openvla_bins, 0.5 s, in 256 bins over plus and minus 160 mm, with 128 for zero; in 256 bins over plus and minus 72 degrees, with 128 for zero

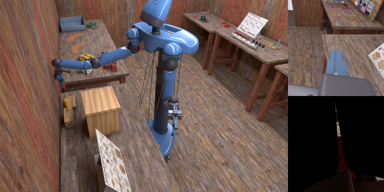R -731 -96 1912, -2 80 60, -34 -57 75, 46. L 209 206 1402, -1 79 -62, -100 -1 0, 0. Base. Camera 1300, 2 -80 -60

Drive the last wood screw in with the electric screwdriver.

127 129 135 128 128 128 98 128 128 128 128 128 128 0 128 128 128
